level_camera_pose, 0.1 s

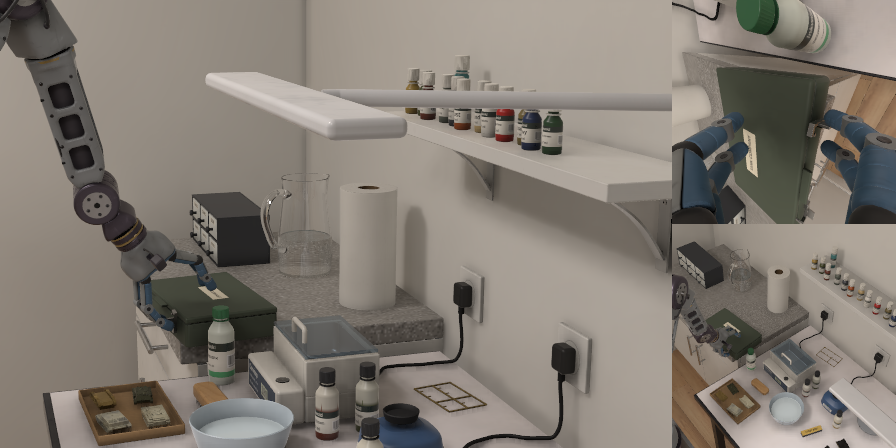R -263 544 1839, 52 80 30, -69 60 -40, 83, tips 18 -49 147, 18 50 147, -18 49 147, -18 -49 147. Base. Camera 611, 0 21 98, 100 0 0
R434636710552580530431560460083t500500500i500500500m500500500r500500500 B500500500

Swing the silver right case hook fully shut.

R433635711552580530430560460081i500499500
